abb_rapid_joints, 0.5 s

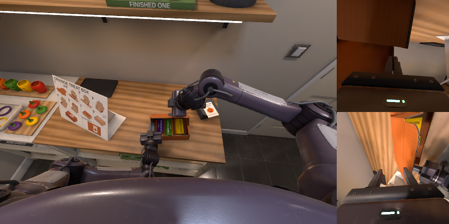R joints 64 37 -73 112 -65 -33 53, 495 -11 264, 41 35 -84, -90 1 -44, 58. L joints 24 25 -100 84 81 -35 40, 477 95 113, 97 6 -24, -7 100 -4, 2. Torso joints 933. Base. Head 0 56. Camera 127 0 772, 56 0 -83, 0 -100 0
T_ROB_R: MoveAbsJ [63.7,37.1,-73.0,111.7,-64.9,-33.5,53.4], vmax, fine, tool0;
T_ROB_R: g_MoveTo 58.3;
T_ROB_L: MoveAbsJ [24.3,24.9,-100.5,83.6,81.3,-35.0,39.7], vmax, fine, tool0;
T_ROB_L: g_MoveTo 2.2;
Set_torso [932.9];
Set_base [0.0,0.0,0.0];
Set_head [-0.1,55.9];

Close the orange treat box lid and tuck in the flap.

T_ROB_R: MoveAbsJ [64.1,35.7,-73.4,111.0,-65.9,-33.9,53.7], vmax, fine, tool0;
T_ROB_L: MoveAbsJ [24.3,25.0,-100.4,83.6,81.1,-35.1,40.0], vmax, fine, tool0;
T_ROB_L: g_MoveTo 0.0;
Set_base [-0.1,0.1,0.0];
Set_head [0.0,55.9];
